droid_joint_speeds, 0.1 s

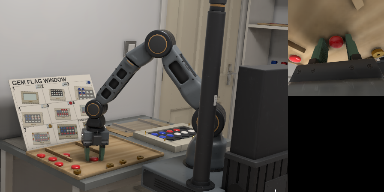R joints -34 31 114 0 35 60, 406 232 20, 0 0 -100, -44 -90 0, 43. Torso joints 471. Base. Camera -876 1197 561, 72 -67 -18, -67 -74 7

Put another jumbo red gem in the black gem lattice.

[0.00, 0.00, 0.00, 0.00, 0.00, 0.00, 0.72, 0.000, 0.000, 0.000, 0.00]
